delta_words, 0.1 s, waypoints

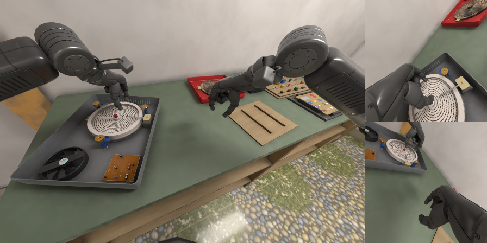R 137 251 314, 0 100 0, -72 0 69, 19, tips 15 23 124, 15 70 126, 6 44 74, -10 40 67, -21 39 59. L -204 279 370, 0 100 -1, -3 -1 -100, 25, tips 14 -19 124, 15 -75 125, 7 -43 74, -10 -40 66, -21 -39 59. Base. Head -12 28. Camera 387, 4 70 71, 100 -6 0

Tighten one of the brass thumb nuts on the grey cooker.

R left 130 ccw 2 close 1t500500500i500500500m500499500r500501499l500500500 L left 110 away 30 ccw 1 open 1t500501500i500500500m500500501r500500500l501499500 B500500500 E499499
